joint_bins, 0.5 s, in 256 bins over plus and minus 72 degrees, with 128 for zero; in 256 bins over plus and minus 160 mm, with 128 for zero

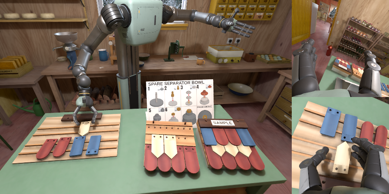R joints -53 11 46 118 -30 -32 123, 216 -582 89, 50 -36 -79, -35 -91 20, 62, tips 0 -41 145, 23 38 146, 0 38 146, -23 39 146. L joints 51 85 -54 123 -2 -4 -167, 625 265 543, 84 -54 -7, -50 -81 30, 126, tips 0 76 145, 23 -74 147, 0 -74 147, -23 -74 147. Torso joints 898. Base. Camera 902 -771 654, -60 59 -54, 70 72 0

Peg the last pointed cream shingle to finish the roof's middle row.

131 123 132 122 124 131 121 125 128 128 128 128 128 128 128 128 128 128 128 128 128 128 128 128 128 128 128 255 128 128 128 128 128 128 128 128 128 128 128 128 128 128 128 128
